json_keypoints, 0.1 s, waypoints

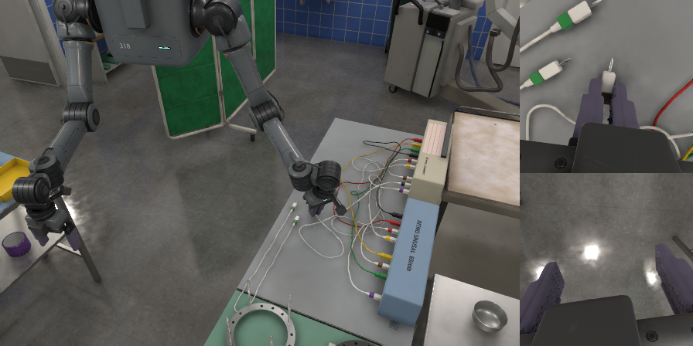R 585 -149 101, 0 0 -100, 0 -100 0, 94. L 270 571 32, -23 -16 -96, -57 82 0, 11. Base. Camera 1221 599 996, -75 -16 -65, -19 98 -3
{"right": {"points": [584.9, -148.7, 220.6, 584.9, -91.7, 100.6, 584.8, -205.7, 100.6]}, "left": {"points": [296.5, 589.8, 147.5, 260.6, 583.8, 32.1, 278.5, 558.2, 32.1]}, "base": [0.0, 0.0, 0.000]}

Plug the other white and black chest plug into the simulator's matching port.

{"right": {"points": [584.8, -148.6, 220.6, 584.8, -91.6, 100.6, 584.8, -205.6, 100.6]}, "left": {"points": [288.7, 579.3, 184.3, 263.9, 578.7, 66.5, 272.8, 560.4, 66.5]}, "base": [-0.1, -0.3, 0.000]}
